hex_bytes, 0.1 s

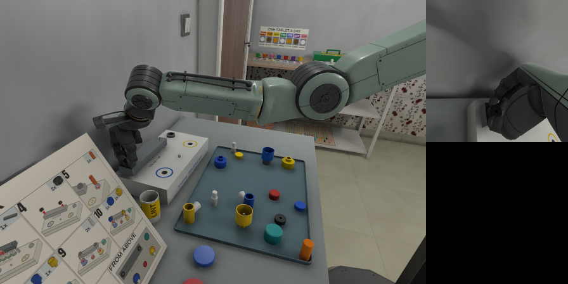R -218 388 583, 0 100 0, -61 0 80, 18, tips 16 37 148, 31 72 149, 8 76 150, -14 50 69. Base. Camera 1291, 2 49 87, 100 -4 0

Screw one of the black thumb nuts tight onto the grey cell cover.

7FC8068017FC801895FAC800800800800800800800800800800800800800800800
